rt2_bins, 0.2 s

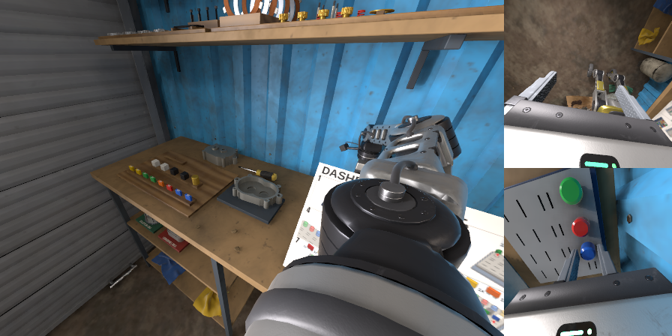R 48 -782 68, 0 0 -100, -2 -100 0, 34. L 340 300 354, 0 0 -100, 0 -100 0, 110. Base. Head -58 32. Camera 88 -76 507, 45 -72 -53, -85 -53 0

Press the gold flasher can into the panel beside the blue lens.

0 132 131 149 128 128 128 176 128 128 128 128 128 128 0 128 128 128 128 128
